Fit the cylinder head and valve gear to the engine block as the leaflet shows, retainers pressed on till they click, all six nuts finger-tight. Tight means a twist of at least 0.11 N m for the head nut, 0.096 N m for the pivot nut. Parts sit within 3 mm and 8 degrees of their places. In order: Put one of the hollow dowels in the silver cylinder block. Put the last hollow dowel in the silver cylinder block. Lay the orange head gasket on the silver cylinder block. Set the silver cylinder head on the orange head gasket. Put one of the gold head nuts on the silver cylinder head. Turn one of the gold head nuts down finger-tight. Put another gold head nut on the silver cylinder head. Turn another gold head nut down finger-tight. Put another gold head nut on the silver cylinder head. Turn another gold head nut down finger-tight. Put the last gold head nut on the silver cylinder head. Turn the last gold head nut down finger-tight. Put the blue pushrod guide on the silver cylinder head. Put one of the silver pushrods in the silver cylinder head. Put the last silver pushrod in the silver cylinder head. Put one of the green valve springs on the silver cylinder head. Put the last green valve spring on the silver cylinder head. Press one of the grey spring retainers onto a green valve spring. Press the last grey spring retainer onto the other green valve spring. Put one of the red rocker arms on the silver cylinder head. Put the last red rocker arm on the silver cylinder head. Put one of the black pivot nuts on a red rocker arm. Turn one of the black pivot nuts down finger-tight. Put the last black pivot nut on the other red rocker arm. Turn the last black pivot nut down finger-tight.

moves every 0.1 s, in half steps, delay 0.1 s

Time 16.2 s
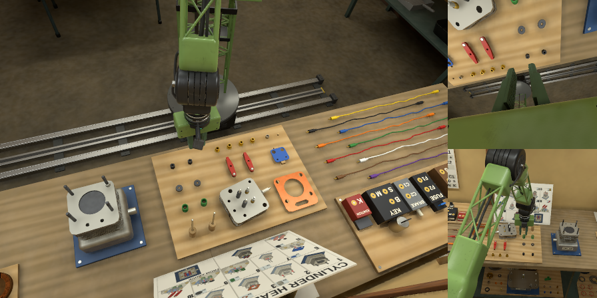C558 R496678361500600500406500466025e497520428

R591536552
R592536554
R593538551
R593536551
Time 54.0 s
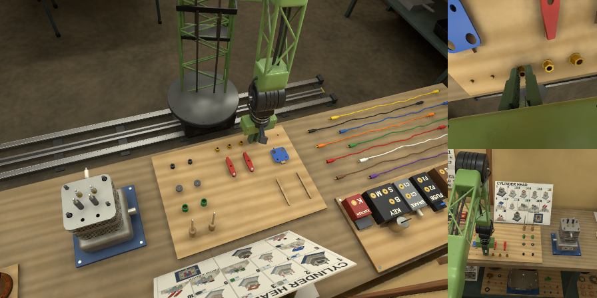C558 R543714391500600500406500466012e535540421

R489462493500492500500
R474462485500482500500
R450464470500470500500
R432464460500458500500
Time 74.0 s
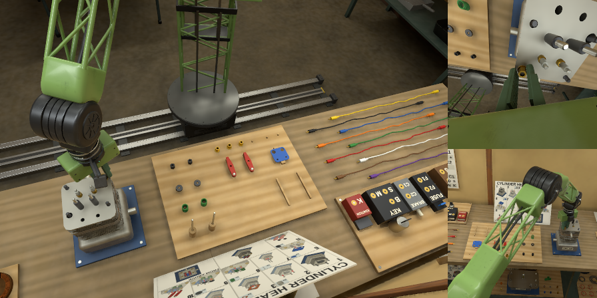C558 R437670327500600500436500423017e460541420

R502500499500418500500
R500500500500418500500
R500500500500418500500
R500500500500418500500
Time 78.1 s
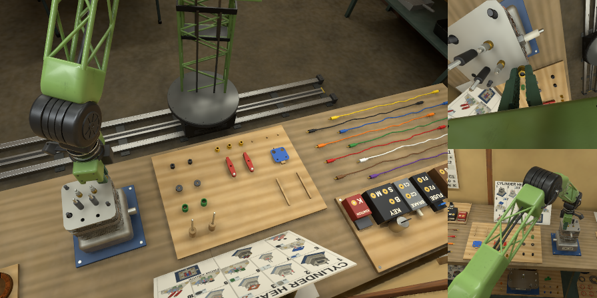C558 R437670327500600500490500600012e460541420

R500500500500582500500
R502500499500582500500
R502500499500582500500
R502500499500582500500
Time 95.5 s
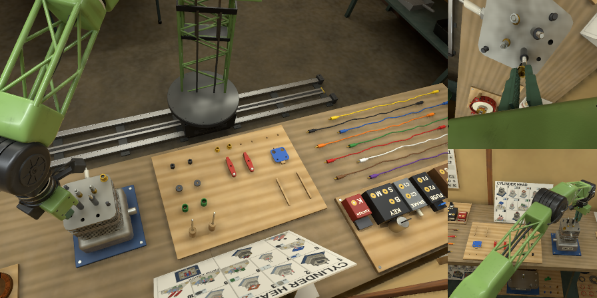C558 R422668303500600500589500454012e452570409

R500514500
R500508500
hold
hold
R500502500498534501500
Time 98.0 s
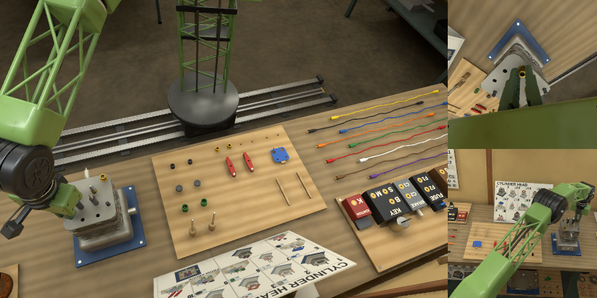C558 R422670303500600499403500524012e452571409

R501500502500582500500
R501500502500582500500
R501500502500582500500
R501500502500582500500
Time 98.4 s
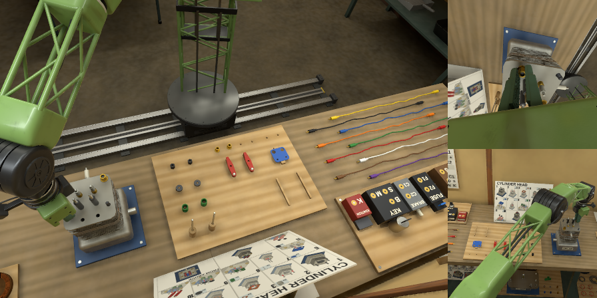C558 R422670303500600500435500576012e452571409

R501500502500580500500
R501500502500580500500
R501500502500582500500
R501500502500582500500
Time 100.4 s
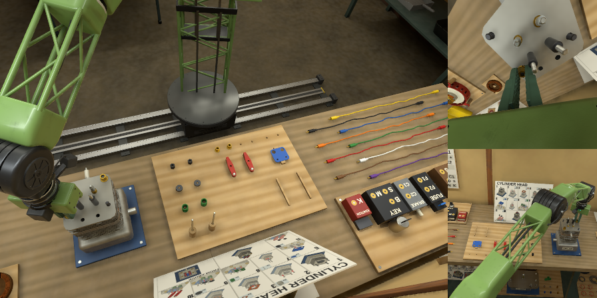C558 R422670303500600500600500492012e452571409

hold
hold
R500502500500490500500
R500502500500458500500
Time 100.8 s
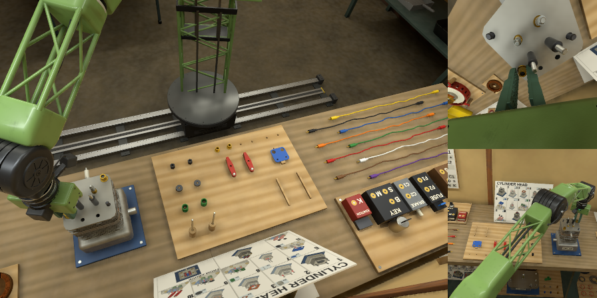C558 R422670303500600500600500494017e452571409

R500500500500430500500
R500500500500420500500
R500500500500418500500
R500500500500418500500
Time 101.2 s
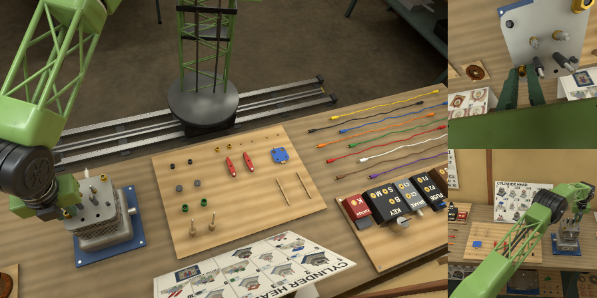C558 R422670303500600500587500549017e452571409

R500500500500418500500
R500500500500418500500
R500500500500418500500
R500500500500418500500
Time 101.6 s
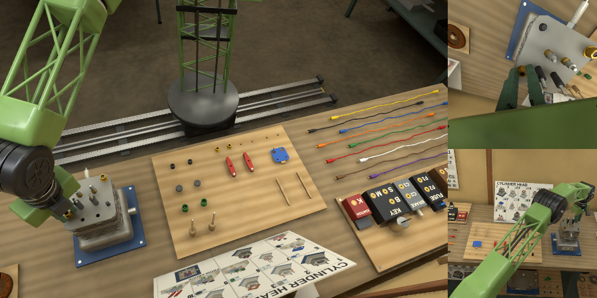C558 R422670303500600500549500587017e452571409

R500500500500420500500
R500500500500420500500
R500500500500418500500
R500500500500418500500
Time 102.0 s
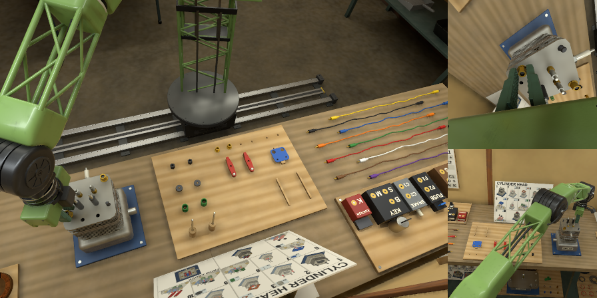C558 R422670303500600500489500599017e452571409

R500500500500418500500
R500500500502418499500
R500500500502418499500
R500500500500418500500
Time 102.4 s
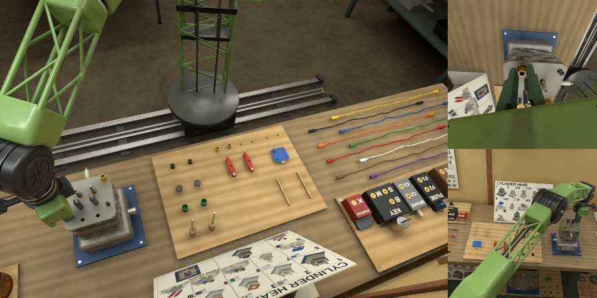C558 R422670303500600500433500574017e452571409

R500500500500418500500
R500498500500418500500
R500502500500418500500
R500500500500418500500
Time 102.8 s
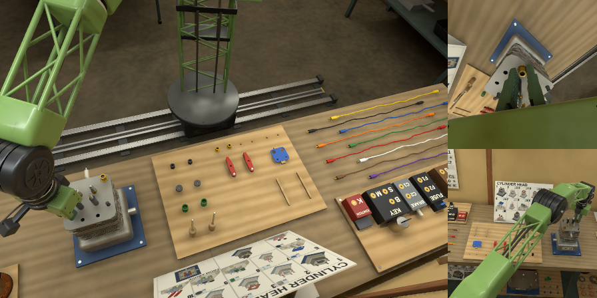C558 R422670303500600500402500521017e452571409

R500500500500418500500
R500500500500420500500
R500500500500420500500
R500500500500418500500
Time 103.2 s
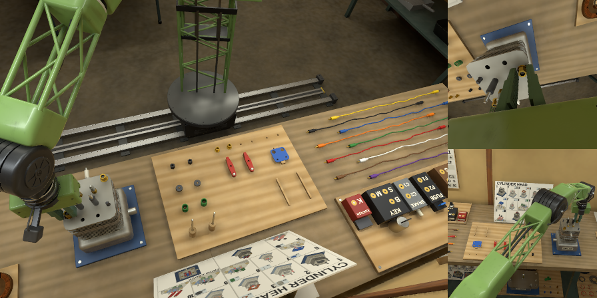C558 R422670303500600500408500460017e452571409

R500500500500418500500
R500498500500418500500
R500498500500418500500
R500502500500418500500
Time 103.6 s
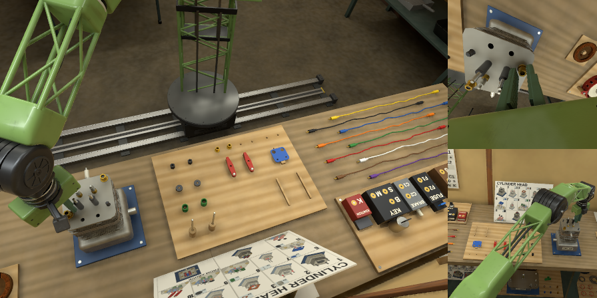C558 R422670303500600500456500410017e452571409

R500502500500418500500
R500500500500418500500
R500500500500418500500
R500500500500420500500
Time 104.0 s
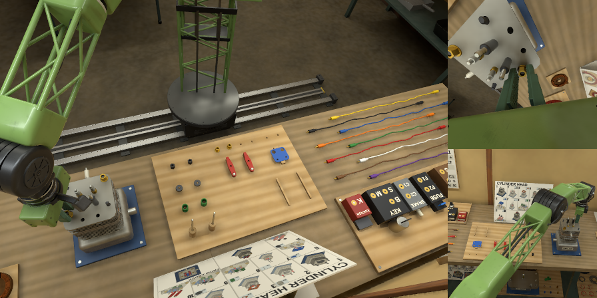C558 R422670303500600500509500400017e452571409

R500500500500440500500
R500500500500472500500
hold
hold
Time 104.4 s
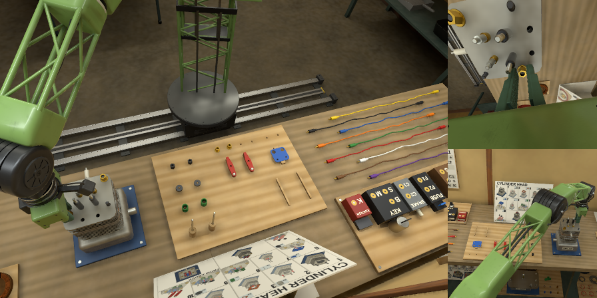C558 R422670303500600500543500410017e452571409

R500500500500502500483
hold
hold
hold
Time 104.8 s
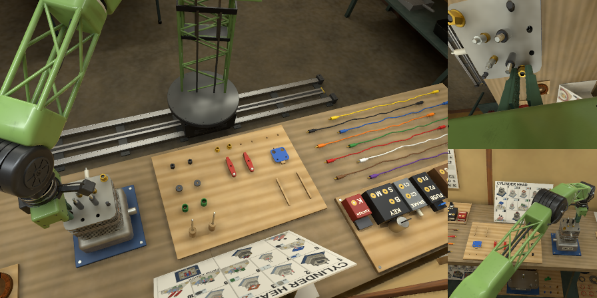C558 R422670303500600500542500409012e452571409

hold
R500500500500522500500
R500500500500554500500
R500500500500576500500
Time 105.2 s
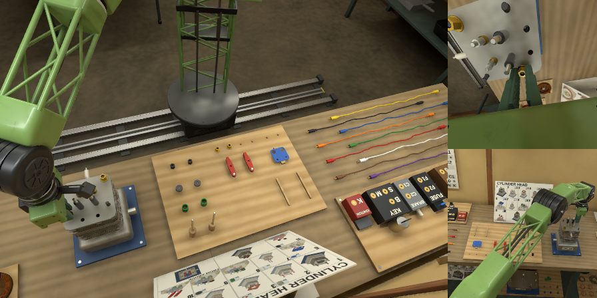C558 R422670303500600500531500405012e452571409

R500500500500582500500
R500500500500582500500
R500500500500582500500
R500500500500582500500
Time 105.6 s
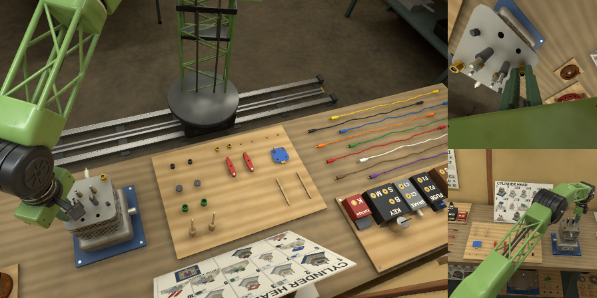C558 R422670303500600500463500407012e452571409

R500500500500582500500
R500500500500582500500
R500500500500582500500
R500500500500580500500
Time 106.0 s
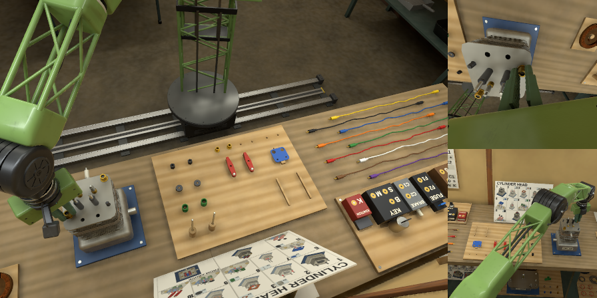C558 R422670303500600500420500440012e452571409

R500500500500580500500
R500500500500582500500
R500500500500582500500
R500500500500582500500
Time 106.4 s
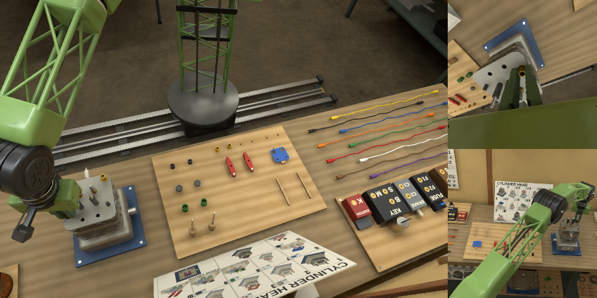C558 R422670303500600500400500497012e452571409

R500500500500582500500
R500500500500582500500
R500500500500582500500
R500500500500582500500
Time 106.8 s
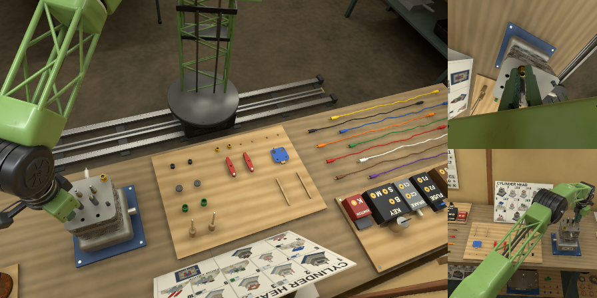C558 R422670303500600500417500556012e452571409

R500500500500582500500
R500500500500582500500
R500500500500582500500
R500500500500582500500
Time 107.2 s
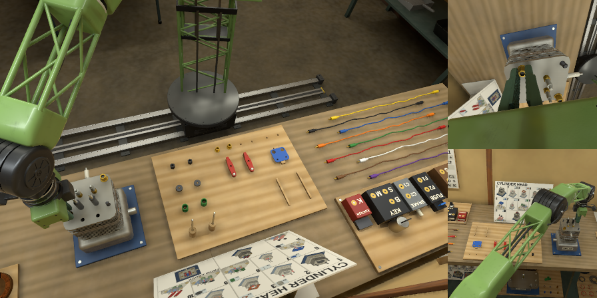C558 R422670303500600500473500596012e452571409

R500500500500582500500
R500500500500582500500
R500500500500582500500
R500500500500582500500
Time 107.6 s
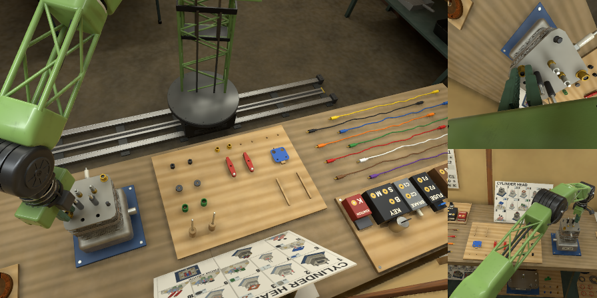C558 R422670303500600500535500594012e452571409

R500500500500582500500
R500500500500582500500
R500500500500582500500
R500500500500582500500
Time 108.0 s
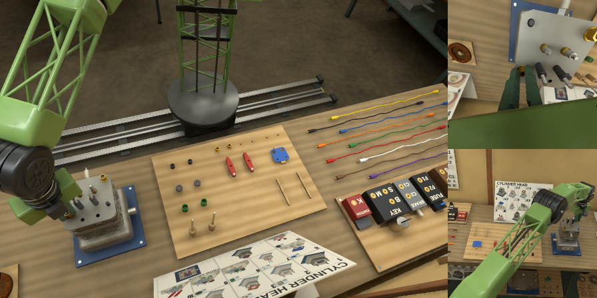C558 R422670303500600500583500556012e452571409

R500500500500582500500
R500500500500580500500
R500500500500576500500
R500500500500548500500
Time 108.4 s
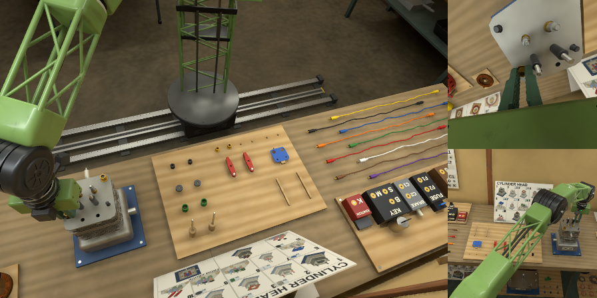C558 R422670303500600500600500506012e452571409

hold
R500500500500502500500
hold
R500500500500500500514
R500500500500500500505
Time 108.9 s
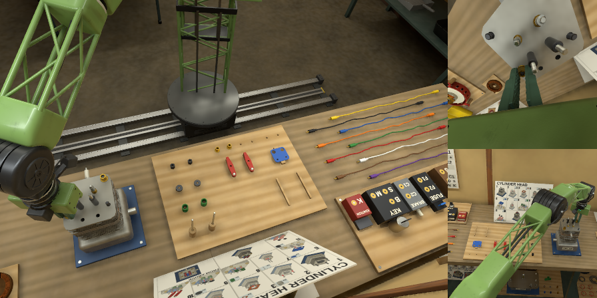C558 R422670303500600500600500491012e452571409

hold
hold
R500500500500494500500
R500500500500464500500
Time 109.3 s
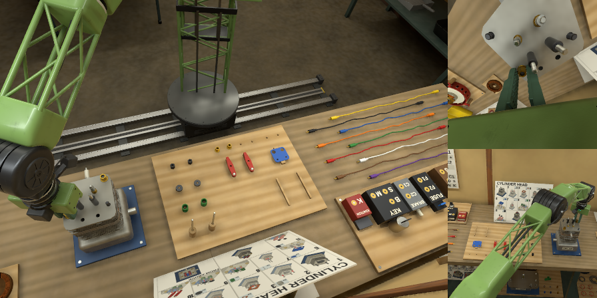C558 R422670303500600500600500491017e452571409

R500500500500434500500
R500500500500422500500
R500500500500418500500
R500500500500418500500
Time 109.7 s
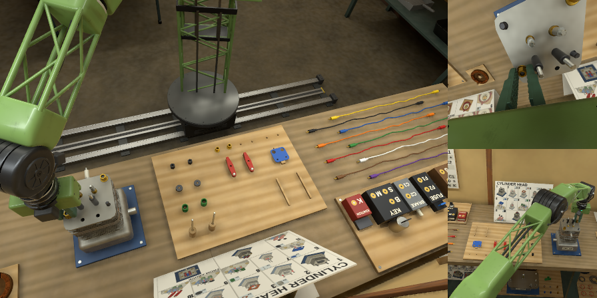C558 R422670303500600500595500532017e452571409

R500500500500418500500
R500500500500418500500
R500500500500418500500
R500500500500418500500
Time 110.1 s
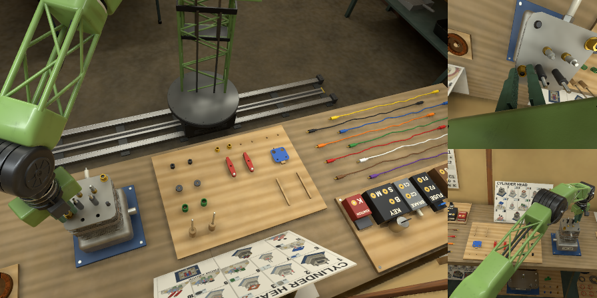C558 R422670303500600500558500581017e452571409

R500500500500418500500
R500500500500418500500
R500500500500418500500
R500500500500420500500
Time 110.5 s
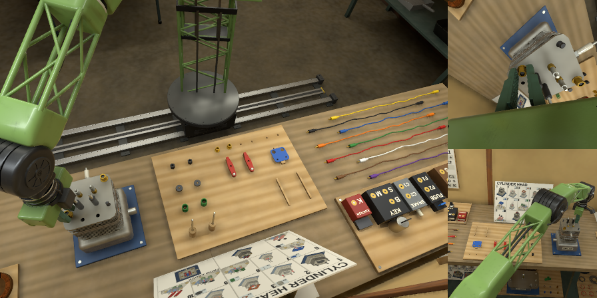C558 R422670303500600500499500600017e452571409

R500500500500420500500
R500500500500418500500
R500500500500418500500
R501500502500418500500
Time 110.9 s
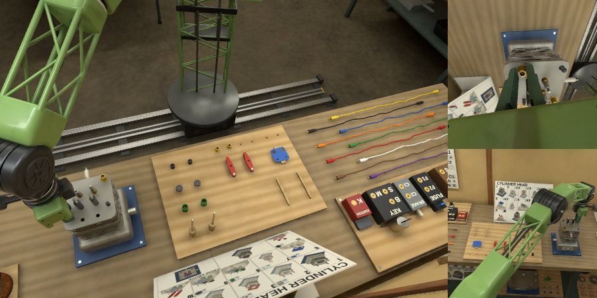C558 R422670303500600500441500581017e452571409

R501500502500418500500
R500500500500418500500
R499500498500418500500
R500500500500418500500
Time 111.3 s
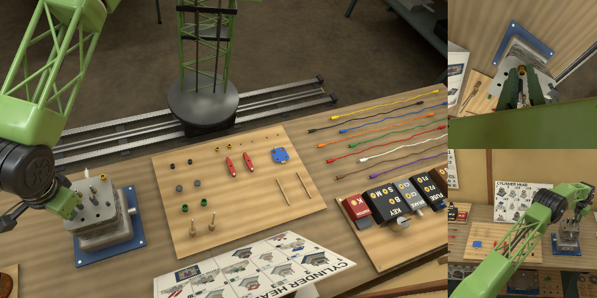C558 R422670303500600500403500524017e452571409

R500500500500418500500
R500500500500418500500
R500500500501418502500
R500500500501420502500
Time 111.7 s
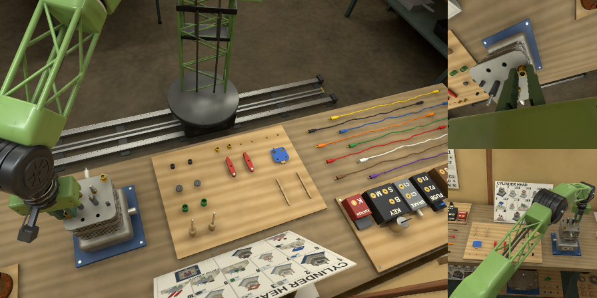C558 R422670303500600500405500470017e452571409

R500500500500420500500
R500500500500418500500
R500498500500418500500
R500500500500418500500
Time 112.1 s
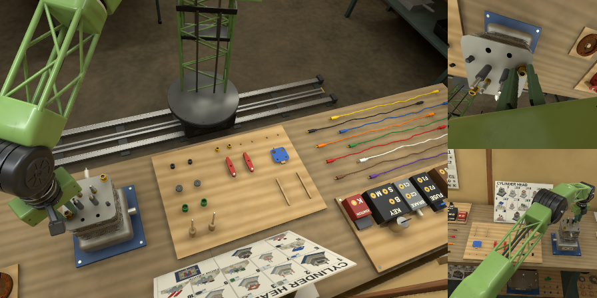C558 R422670303500600500440500420017e452571409

R500502500500418500500
R500500500500418500500
R500498500500418500500
R500500500500418500500
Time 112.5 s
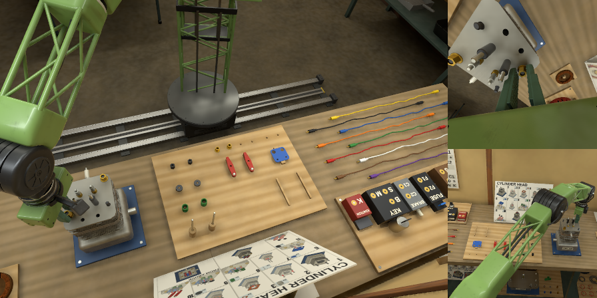C558 R422670303500600500498500400017e452571409

R500500500500434500500
R500500500500466500500
hold
hold
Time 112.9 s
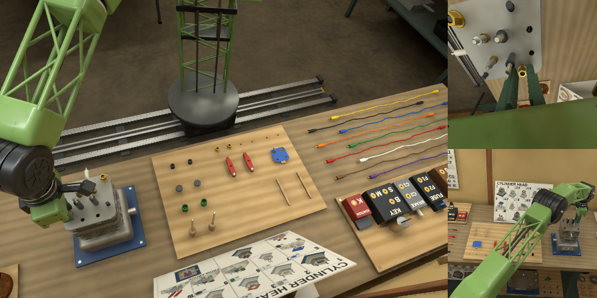C558 R422670303500600500543500410017e452571409

hold
R500500500500500500483
hold
hold
hold
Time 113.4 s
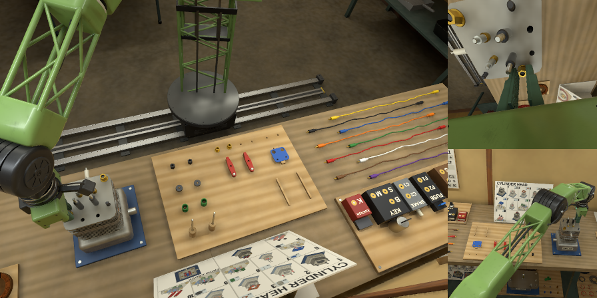C558 R422670303500600500543500410013e452571409

hold
hold
R500500500500516500500
R500500500500550500500
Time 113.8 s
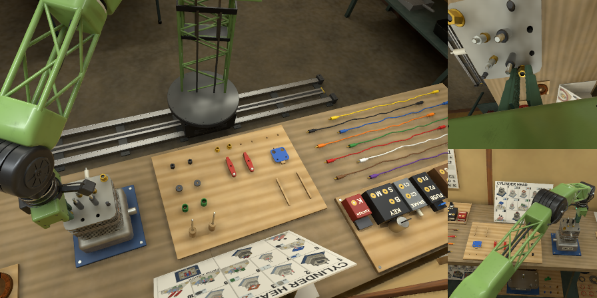C558 R422670303500600500542500409012e452571409

R500500500500574500500
R500500500500580500500
R500500500500582500500
R500500500500582500500
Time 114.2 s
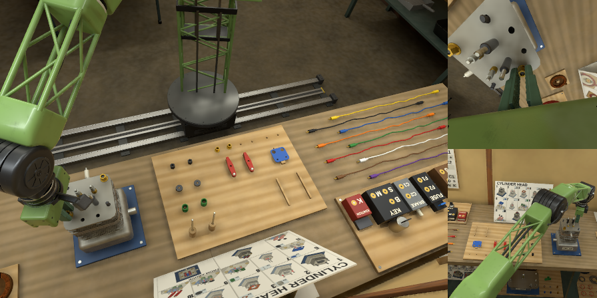C558 R422670303500600500497500400012e452571409

R500500500500582500500
R500500500500582500500
R500500500500582500500
R500500500500582500500
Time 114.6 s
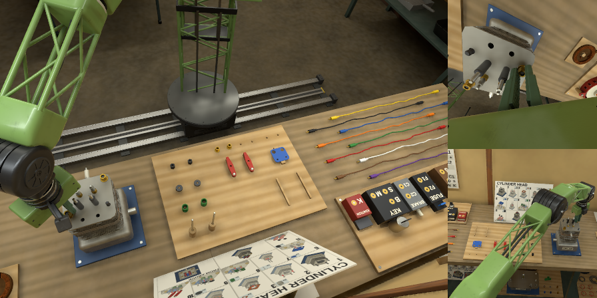C558 R422670303500600500439500421012e452571409

R500500500500582500500
R500500500500582500500
R500500500500582500500
R500500500500582500500
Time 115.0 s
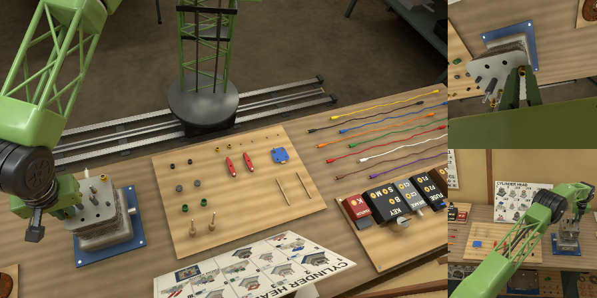C558 R422670303500600500404500472012e452571409

R501500502500582500500
R501500502500582500500
R501500502500580500500
R500500500500580500500
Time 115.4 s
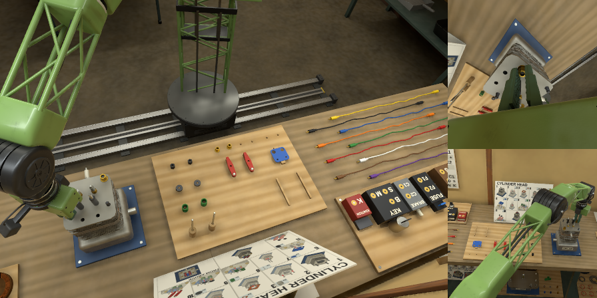C558 R422670303500600500408500540012e452571409

R500500500500582500500
R500500500500582500500
R501500502500582500500
R501500502500582500500
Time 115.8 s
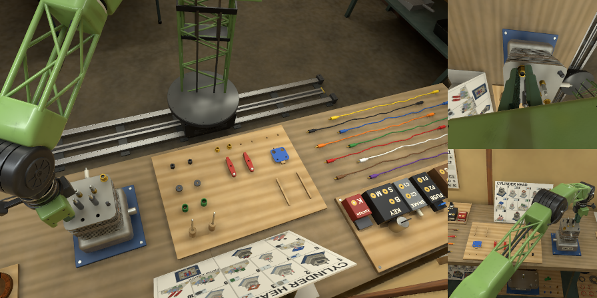C558 R422670303500600500442500582012e452571409

R500500500500582500500
R500500500500582500500
R500500500500582500500
R500500500500582500500
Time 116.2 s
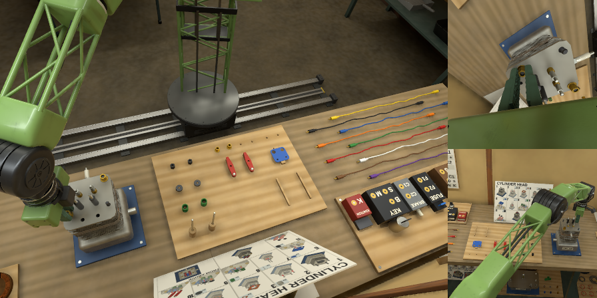C558 R422670303500600500501500600012e452571409

R500500500500582500500
R500500500500582500500
R500500500500582500500
R500500500500582500500
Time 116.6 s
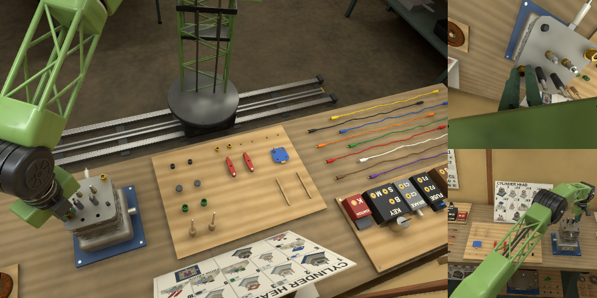C558 R422670303500600500559500581012e452571409

R500500500500582500500
R500500500500582500500
R500500500500582500500
R500500500500580500500
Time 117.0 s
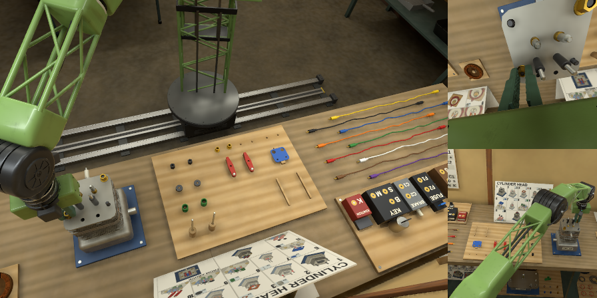C558 R422670303500600500595500531012e452572409

R500500500500554500500
hold
hold
R500500500500500500514
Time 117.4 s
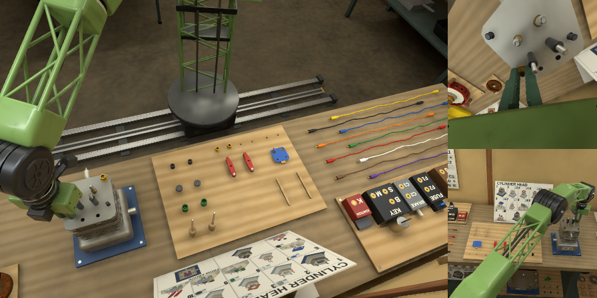C558 R422670303500600500600500492012e452572409

R500500500500500500505
hold
hold
R500500500500498500500
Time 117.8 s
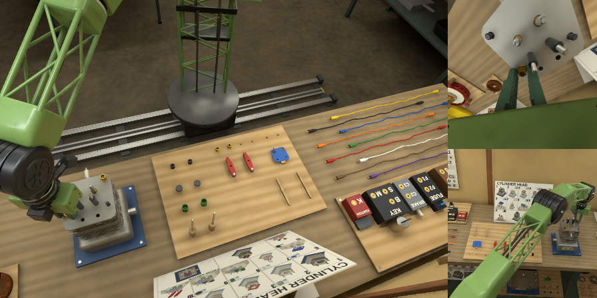C558 R422670303500600500600500492017e452572409

R500500500500472500500
R500500500500440500500
R500500500500422500500
R500500500500418500500
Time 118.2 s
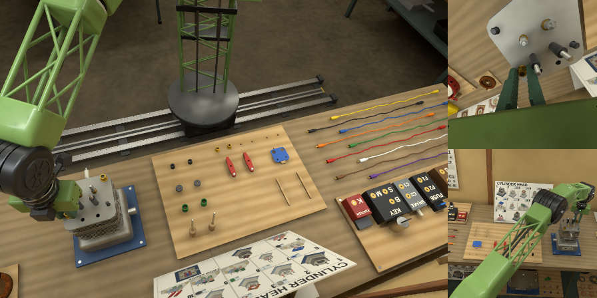C558 R422670303500600500599500514017e452572409

R500500500500418500500
R500500500500420500500
R500500500500420500500
R500500500500418500500
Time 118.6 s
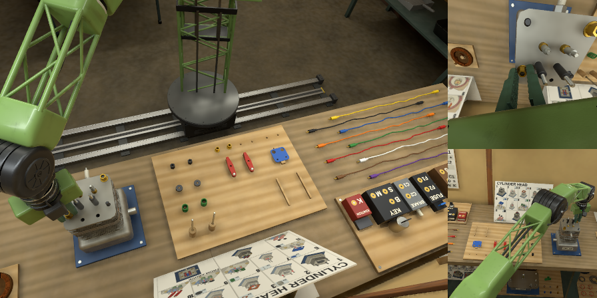C558 R422670303500600500573500569017e452571409

R500500500500418500500
R500500500500418500500
R500500500500418500500
R500500500500420500500
